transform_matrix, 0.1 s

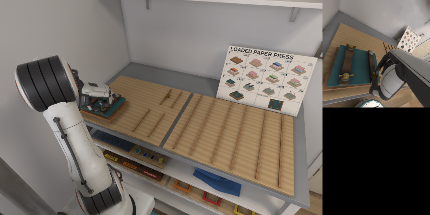R 440 315 86, 2 -1 -100, 87 -50 2, 15, tips 24 41 155, 25 93 156, 9 62 103, -14 57 88, -30 56 82. Base. Camera -103 -316 742, 66 36 -66, 44 -90 -5
matrix: 0.500 0.866 0.017 0.440 0.866 -0.500 -0.012 0.315 -0.002 0.021 -1.000 0.086; gripper: 0.015; thumb: 0.024 0.041 0.155; index: 0.025 0.093 0.156; middle: 0.009 0.062 0.103; ring: -0.014 0.057 0.088; little: -0.030 0.056 0.082
base: 0.000 0.000 0.000

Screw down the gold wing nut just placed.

matrix: 0.500 0.866 0.016 0.442 0.866 -0.500 -0.012 0.314 -0.003 0.020 -1.000 0.092; gripper: 0.036; thumb: 0.020 0.026 0.166; index: 0.021 0.109 0.170; middle: 0.009 0.062 0.105; ring: -0.014 0.058 0.090; little: -0.030 0.055 0.084
